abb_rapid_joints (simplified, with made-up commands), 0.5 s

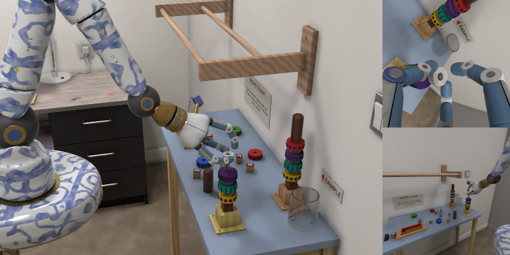R joints -24 15 -20 138 -17 -27 77, 559 61 229, 79 14 -60, 43 -81 39, 25, tips 0 -23 147, 14 8 145, -20 12 147. Torso joints 532. Base. Camera 492 -912 799, -2 89 -46, 100 2 -1
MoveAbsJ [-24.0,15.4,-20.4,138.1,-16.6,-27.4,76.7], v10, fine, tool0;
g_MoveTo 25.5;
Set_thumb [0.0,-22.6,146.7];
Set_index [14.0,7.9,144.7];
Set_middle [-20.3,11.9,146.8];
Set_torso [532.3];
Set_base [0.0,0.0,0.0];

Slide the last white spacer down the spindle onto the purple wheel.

MoveAbsJ [-24.0,16.9,-20.3,138.3,-16.1,-28.9,76.5], v20, fine, tool0;
g_MoveTo 10.6;
Set_thumb [0.0,-18.0,145.1];
Set_index [13.9,7.9,144.7];
Set_middle [-15.4,6.4,144.6];
Set_base [0.0,-0.1,0.0];
